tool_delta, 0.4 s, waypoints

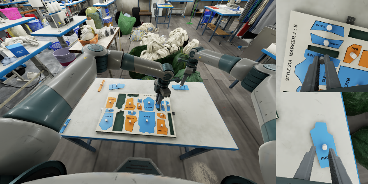R 373 560 591, -1 100 -1, 47 1 88, 32. L 144 565 401, 0 100 0, 30 0 -96, 13. Base. Head 4 49. Camera 626, 0 75 66, 100 0 0

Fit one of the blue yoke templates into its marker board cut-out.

R499507516499500496500 L511506523500501490487 B500500500 E500500
